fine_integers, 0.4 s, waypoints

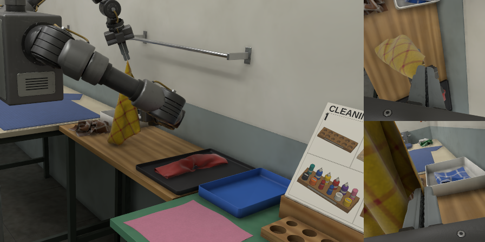R 558 17 134, 0 99 -10, 100 0 0, 3. L 506 56 364, 37 -1 -93, 84 -43 34, 1. Base. Camera -415 -1451 598, 61 74 -27, 78 -62 5
55828,1738,13364,-12887,-12840,-11584,324,50571,5566,36386,24498,15446,4684,132,0,0,0

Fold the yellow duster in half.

55845,1726,13350,-12886,-12846,-11583,43,50566,5557,36394,24491,15454,4682,0,1,0,-2
